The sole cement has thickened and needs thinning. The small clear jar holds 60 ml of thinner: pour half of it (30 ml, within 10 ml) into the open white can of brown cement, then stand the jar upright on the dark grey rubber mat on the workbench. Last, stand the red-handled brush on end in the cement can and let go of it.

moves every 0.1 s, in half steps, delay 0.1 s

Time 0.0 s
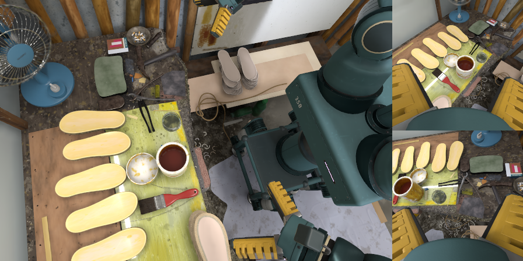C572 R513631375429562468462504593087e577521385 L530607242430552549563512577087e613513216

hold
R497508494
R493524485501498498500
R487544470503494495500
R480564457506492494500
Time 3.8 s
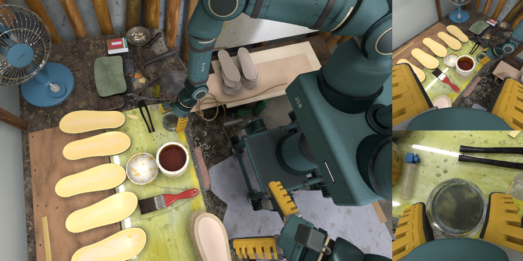C572 R488714326455583467440499580066e520591356 L530607242430552549563512577087e613513216

R501496498
R501482498
R500462500500498500500
R498440499500494500500
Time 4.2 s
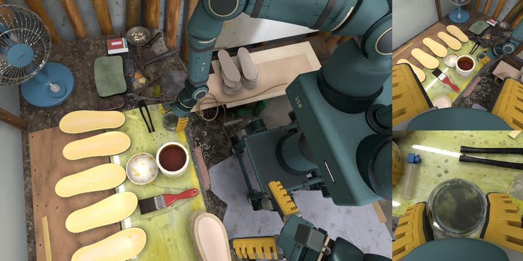C572 R488712326455583467440499580066e521587356 L530607242430552549563512577087e613513216

R500422500500492500500e514428521
R500412500498492499500
R502414496498492499500
R504414484501490498500
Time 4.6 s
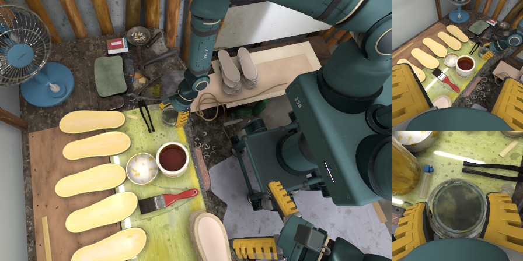C572 R488695326457583464436500577066e524571360 L530607242430552549563512577087e613513216

R508422468505488496500
R513438448508486493500
R517462432509484491500e507454433
R522482418509482491500e500470416
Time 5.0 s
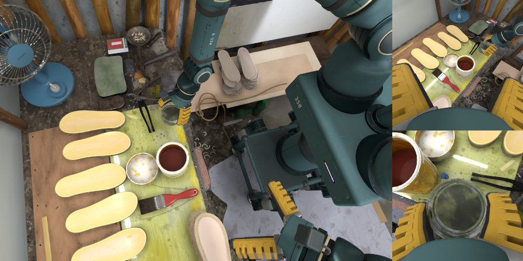C572 R491681318463585464429499571066e527558352 L530607242430552549563512577087e613513216

R524494415510482490500e500482404
R524502415510484490500e502490405
R521502425511484492500e506496419
R516502442508488493500e507498442
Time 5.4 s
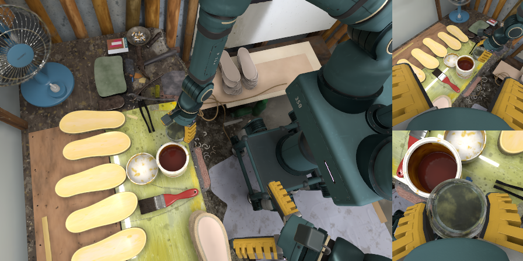C572 R496680300473590466421500561066e528555333 L530607242430552549563512577087e613513216

R510500460506492494500e504500463
R505500478e501500485
Re500500496
hold
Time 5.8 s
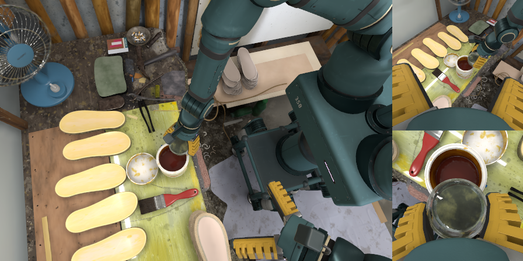C572 R498680293478592468418500557066e528555328 L530607242430552549563512577087e613513216

hold
R500498500
hold
hold
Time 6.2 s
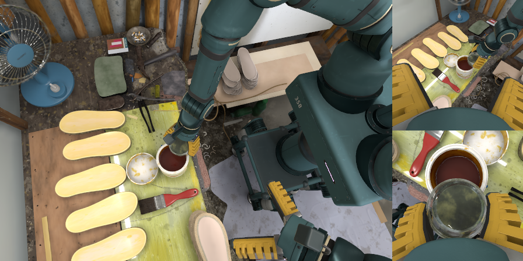C572 R498680293478592468418500557066e528555328 L530607242430552549563512577087e613513216

hold
hold
hold
hold
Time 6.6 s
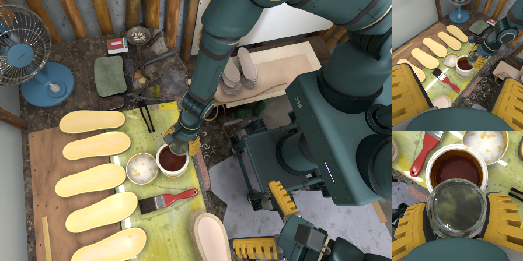C572 R498680293478592468418500557066e528555328 L530607242430552549563512577087e613513216

hold
hold
hold
hold
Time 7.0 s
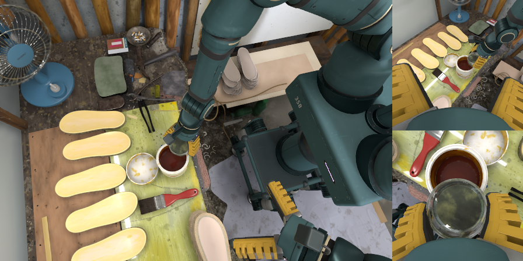C572 R498680293478592468418500557066e528555328 L530607242430552549563512577087e613513216

hold
hold
hold
hold
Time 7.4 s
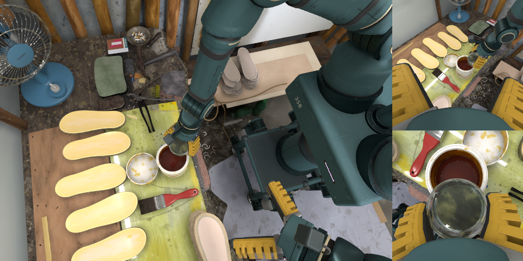C572 R498680293478592468418500557066e528555328 L530607242430552549563512577087e613513216

hold
hold
R500500500505500496500
R499498497511500492500
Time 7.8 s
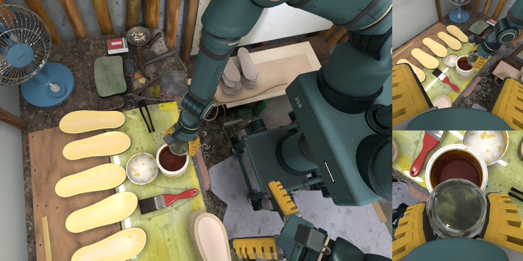C572 R498680293478592468418500557066e528555328 L530607242430552549563512577087e613513216

R497496496519500485500
R497494494526498482500
R494494494528500481500
R495496493529500480500e495514493
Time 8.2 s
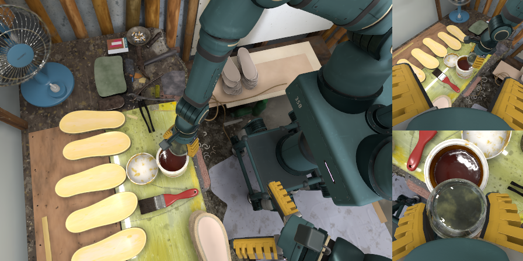C572 R497679292488598482417500556066e528555326 L530607242430552549563512577087e613513216

R495496493528500479500e493518492
R494494494526500482500e494520485
R497496494521500486500e497516480
R497496494517500489500
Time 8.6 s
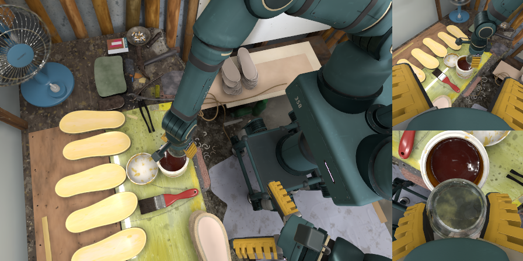C572 R496678291502600502418500557066e527559324 L530607242430552549563512577087e613513216

R497498496515500490500
R497498496513500489500
R496500495512500491500
R496500495514500492500
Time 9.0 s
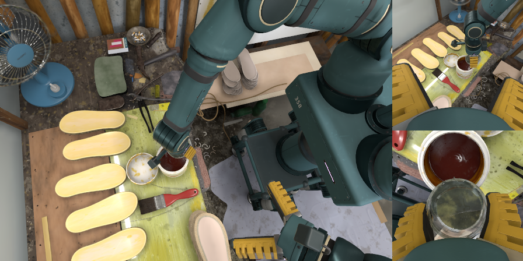C572 R495678290510599512418501557066e526563321 L530607242430552549563512577087e613513216

R498498495515500490500e493524492
R498498495515500490500
R496500498512500491500
R498500495510500494500
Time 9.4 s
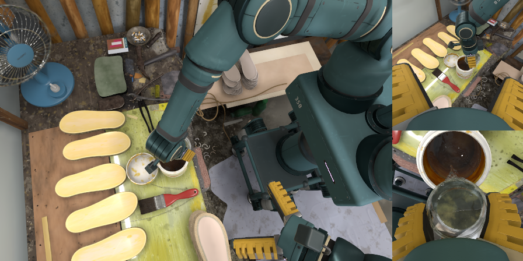C572 R495677289516596522418501557066e525567318 L530607242430552549563512577087e613513216

R499498497506500497500
hold
hold
hold
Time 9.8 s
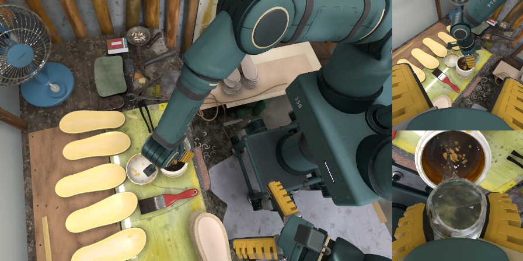C572 R495677289519595526418501557066e525568317 L530607242430552549563512577087e613513216

hold
hold
hold
hold
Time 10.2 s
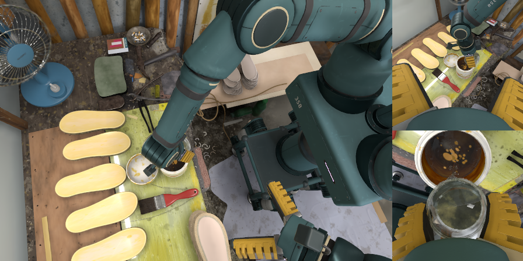C572 R495677289519595526418501557066e525568317 L530607242430552549563512577087e613513216

hold
hold
hold
hold
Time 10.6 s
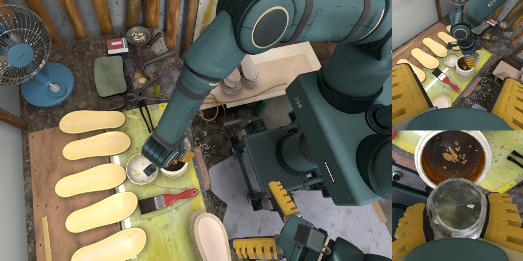C572 R495677289519595526418501557066e525568317 L530607242430552549563512577087e613513216

hold
hold
hold
hold
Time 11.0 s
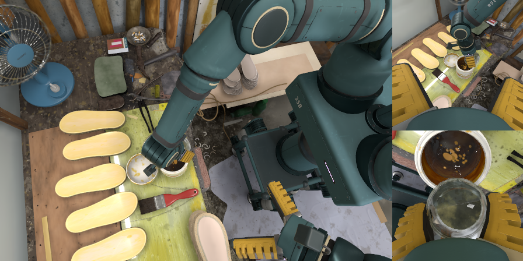C572 R495677289519595526418501557066e525568317 L530607242430552549563512577087e613513216

hold
hold
hold
hold
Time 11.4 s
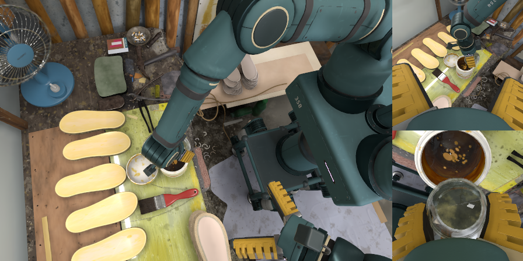C572 R495677289519595526418501557066e525568317 L530607242430552549563512577087e613513216

hold
hold
hold
hold
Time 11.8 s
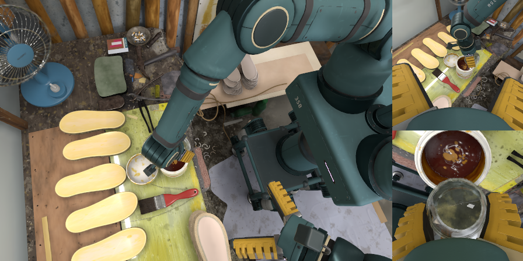C572 R495677289519595526418501557066e525568317 L530607242430552549563512577087e613513216

hold
hold
hold
hold
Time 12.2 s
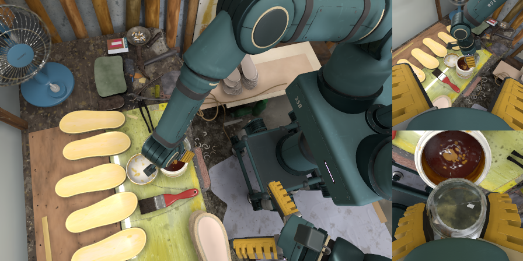C572 R495677289519595526418501557066e525568317 L530607242430552549563512577087e613513216

hold
hold
hold
hold
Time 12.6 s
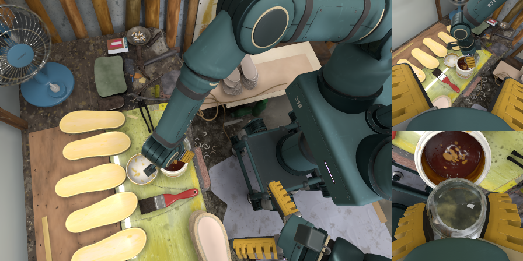C572 R495677289519595526418501557066e525568317 L530607242430552549563512577087e613513216

hold
hold
hold
hold
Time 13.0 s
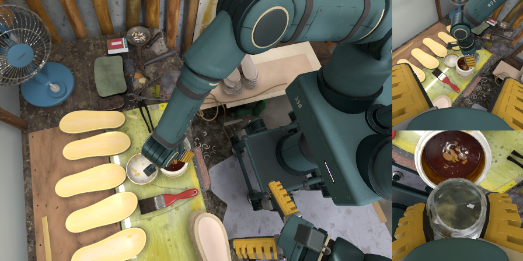C572 R495677289519595526418501557066e525568317 L530607242430552549563512577087e613513216

hold
hold
hold
hold
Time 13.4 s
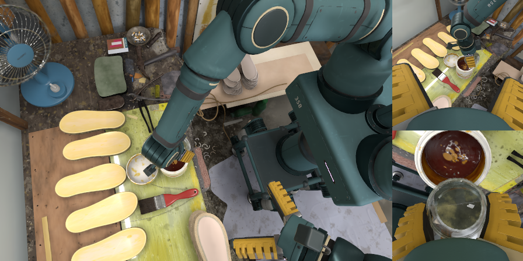C572 R495677289519595526418501557066e525568317 L530607242430552549563512577087e613513216

hold
hold
hold
hold
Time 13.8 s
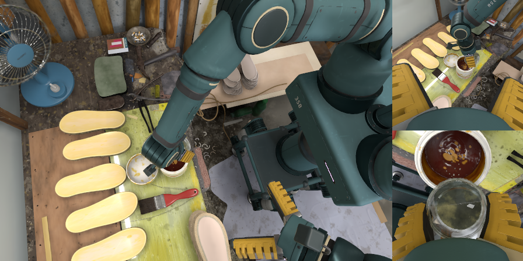C572 R495677289519595526418501557066e525568317 L530607242430552549563512577087e613513216

hold
hold
hold
hold
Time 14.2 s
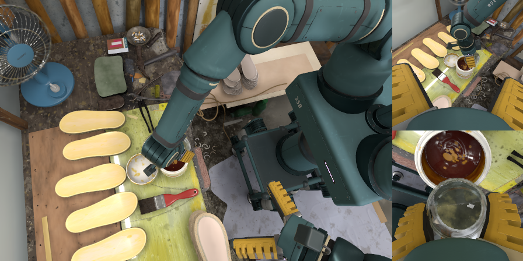C572 R495677289519595526418501557066e525568317 L530607242430552549563512577087e613513216

hold
hold
hold
hold
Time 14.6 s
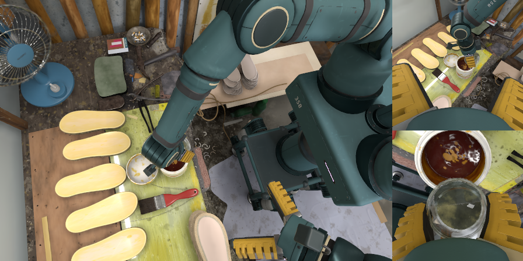C572 R495677289519595526418501557066e525568317 L530607242430552549563512577087e613513216

hold
hold
hold
hold
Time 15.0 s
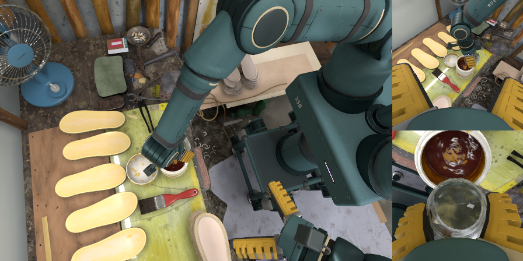C572 R495677289519595526418501557066e525568317 L530607242430552549563512577087e613513216

hold
hold
hold
hold
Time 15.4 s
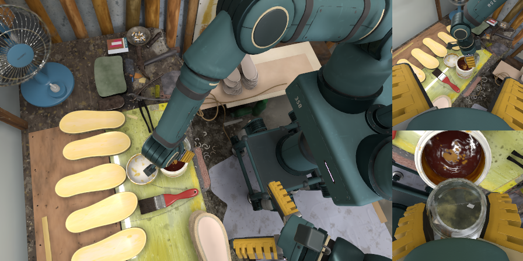C572 R495677289519595526418501557066e525568317 L530607242430552549563512577087e613513216

hold
hold
hold
hold
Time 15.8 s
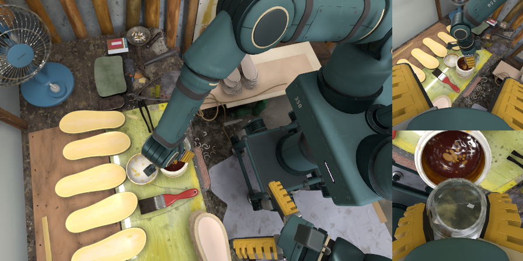C572 R495677289519595526418501557066e525568317 L530607242430552549563512577087e613513216

hold
R502502501494500503500
R503502504489500508500
R503502506482500513500
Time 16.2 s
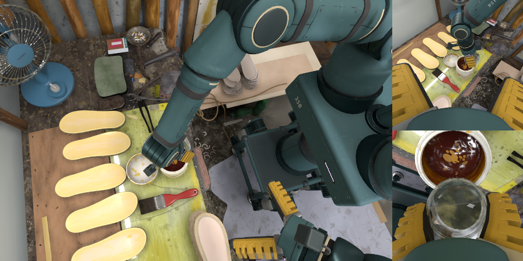C572 R495678289517596523418501557066e525567319 L530607242430552549563512577087e613513216

R505502507475500516500
R507502508471500520500
R507502508470500522500
R507502508470500522500
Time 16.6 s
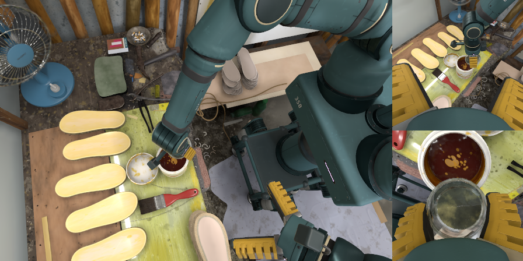C572 R496678290505600506418501557066e526560326 L530607242430552549563512577087e613513216

R505502507468500521500
R504502509467500523500
R505502507468500521500
R505500507468500521500
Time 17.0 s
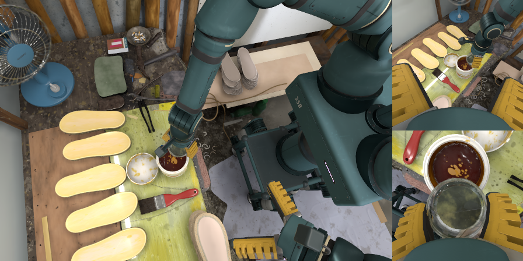C572 R497679292489598483418501557066e528555329 L530607242430552549563512577087e613513216

R505502516470502522500
R501506548476508519500
R495510579482516515500
R491514600489520512500e489512542
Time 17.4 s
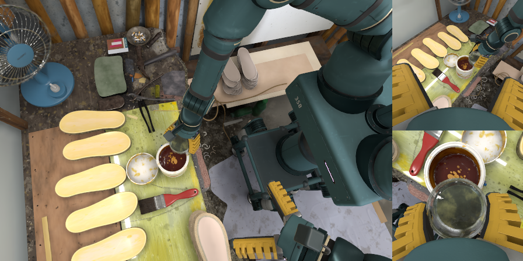C572 R498680299475590465420500560066e529554328 L530607242430552549563512577087e613513216

R492516607493522508500
R492516607495522504500
R492514603497520505500
R492514607497522505500
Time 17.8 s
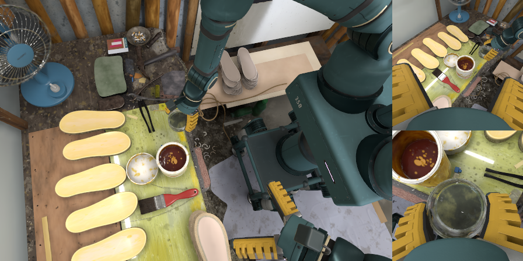C572 R496683321464587465430500571066e526557340 L530607242430552549563512577087e613513216

R491514604498522504500
R491516604498522504500
R492516603497520505500
R493518605495522504500
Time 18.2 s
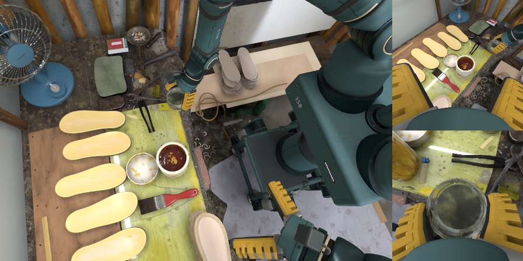C572 R494686343456585470442499581066e526562353 L530607242430552549563512577087e613513216

R492520603495522504500
R494526595498520504500
R494528581498516504500
R496532566498514504500
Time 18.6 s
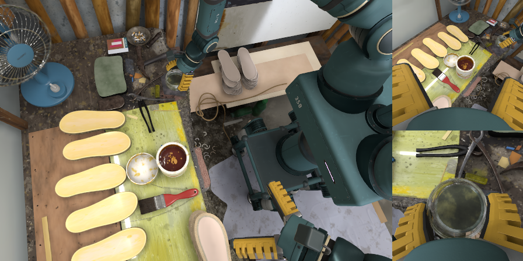C572 R492691364450583475455500589066e526568366 L530607242430552549563512577087e613513216

R496540553499510502500
R498552533499506502500
R499562515500504500500
R500562504
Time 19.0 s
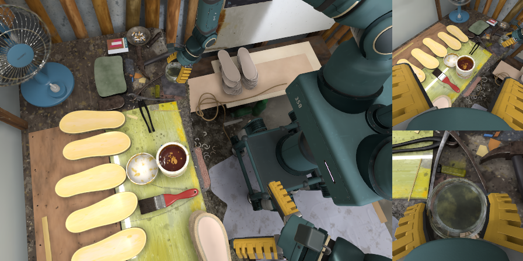C572 R491700373447582477460501592066e525579370 L530607242430552549563512577087e613513216

R500554500
R502540501
R500526500
R500518500
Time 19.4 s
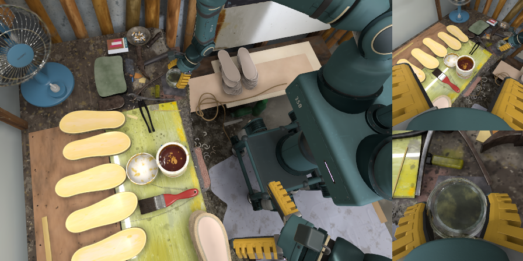C572 R491711374447582477461500592066e524588370 L530607242430552549563512577087e613513216

R500516500
R500518500
R500516500
R500510500
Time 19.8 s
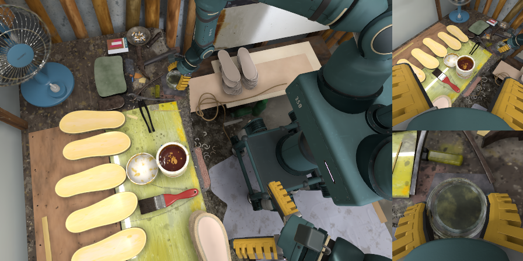C572 R491714373447582477461500592066e524592370 L530607242430552549563512577087e613513216

hold
hold
R500500500
hold
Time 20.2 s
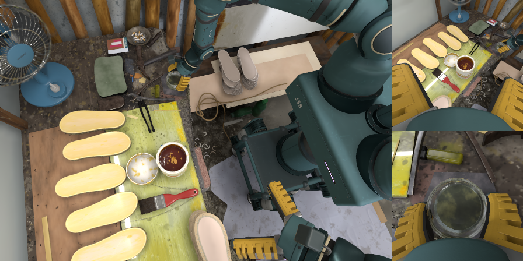C572 R491715373448582478461500592066e524592370 L530607242430552549563512577087e613513216

hold
hold
R500500500500500500518
hold
